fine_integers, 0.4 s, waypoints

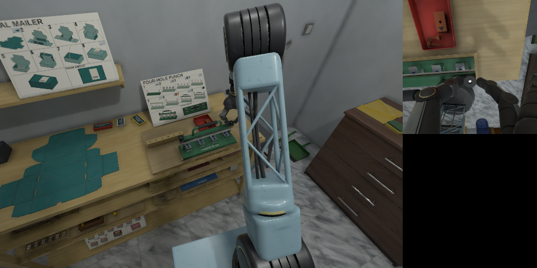R 726 -182 951, 1 0 -100, 2 -100 0, 27, tips 0 -26 177, 30 125 157, 0 25 179, -30 125 157. Camera 18 183 1635, 68 -18 -71, -25 -97 0
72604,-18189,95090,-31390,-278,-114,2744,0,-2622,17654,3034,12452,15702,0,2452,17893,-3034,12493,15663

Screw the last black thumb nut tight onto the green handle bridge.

72604,-18257,95028,-31349,1511,-108,764,0,691,16001,3034,11752,16302,0,-2499,14932,-3034,11793,16263
